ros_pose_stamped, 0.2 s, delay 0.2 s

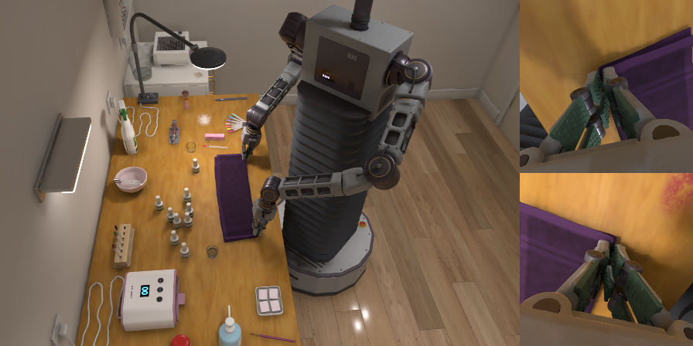R 241 -338 780, 15 -15 -98, -71 67 -21, 6. L 541 -20 780, 16 -14 -98, 72 -67 21, 6. Camera 1431 657 2219, -56 -43 -71, -63 77 3
right_pose: {position: {x: 0.2415, y: -0.3381, z: 0.7801}, orientation: {x: -0.393, y: 0.914, z: -0.097, w: 0.040}}
right_gripper: {position: 0.0064}
left_pose: {position: {x: 0.5414, y: -0.0203, z: 0.7801}, orientation: {x: 0.912, y: 0.397, z: 0.044, w: 0.095}}
left_gripper: {position: 0.0058}

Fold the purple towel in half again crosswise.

right_pose: {position: {x: 0.2395, y: -0.3360, z: 0.7857}, orientation: {x: -0.393, y: 0.914, z: -0.096, w: 0.039}}
right_gripper: {position: 0.0289}
left_pose: {position: {x: 0.5398, y: -0.0184, z: 0.7864}, orientation: {x: 0.912, y: 0.397, z: 0.044, w: 0.094}}
left_gripper: {position: 0.0288}
